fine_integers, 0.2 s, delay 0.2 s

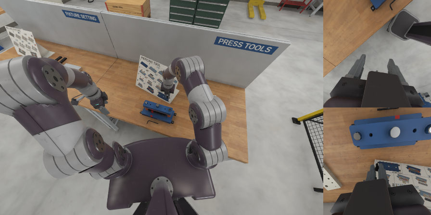R 509 -95 178, 0 -2 -100, 32 95 -1, 12. L 359 297 313, 1 0 -100, -96 -28 -1, 66. Base. Camera 10 -5 866, 50 -4 -86, -9 -100 0
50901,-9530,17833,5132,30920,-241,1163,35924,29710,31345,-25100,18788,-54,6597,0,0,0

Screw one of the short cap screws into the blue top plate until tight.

48389,1511,17771,-1887,31260,28,47,35878,29762,31343,-25100,18788,-78,6597,-3,9,-4
